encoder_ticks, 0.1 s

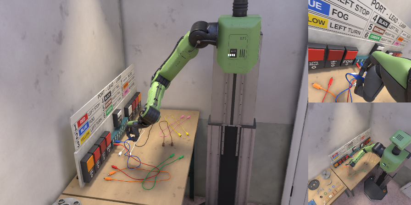R joints -20 39 103 -108 139, 237 -493 159, 5 -22 -97, -65 -75 14, 2, tips 17 34 107, 19 57 108, 7 46 62, -10 43 55. Torso joints 938. Base. Camera 1391 -20 877, -89 -26 -39, -26 96 -4
1823,2493,3219,816,3628,2,17,34,107,19,57,108,7,46,62,-10,43,55,938,0,0,2048

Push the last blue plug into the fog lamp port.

1822,2493,3219,817,3628,0,19,44,101,20,47,103,7,46,62,-10,43,55,938,0,0,2048
